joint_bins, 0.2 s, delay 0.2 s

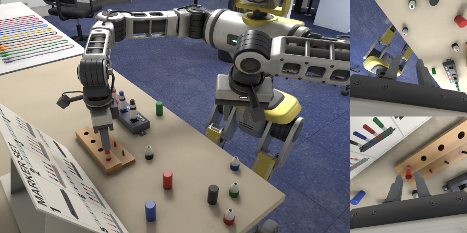R joints 94 31 -96 79 -85 87 -102, 523 -157 92, 0 0 -100, -51 -86 0, 28. L joints 115 45 -100 110 -49 88 99, 334 122 210, -31 -22 -92, 58 -82 0, 35. Torso joints 343. Base. Camera 854 387 601, -62 -54 -57, -66 75 1

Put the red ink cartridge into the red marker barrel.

127 128 128 128 127 127 128 65 128 128 128 128 128 128 128 82 128 128 128 128
